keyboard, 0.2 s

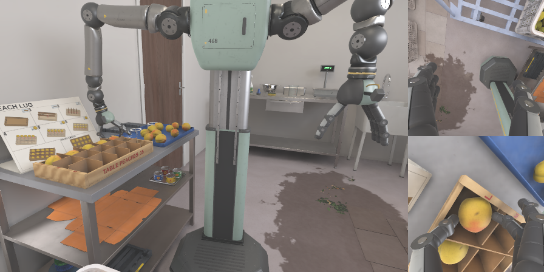R -478 357 1201, 26 96 10, 91 -28 31, 57, tips 0 -40 145, 23 78 144, 0 35 146, -23 87 141. L 393 162 606, 0 100 0, -98 0 18, 126, tips 0 76 145, 23 -74 147, 0 -74 147, -23 -74 147. Base. Camera 421, 1 27 96, 100 -2 0

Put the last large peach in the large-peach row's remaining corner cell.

R> z4 thumb 0 -2 0 index 0 1 0 middle 0 2 0
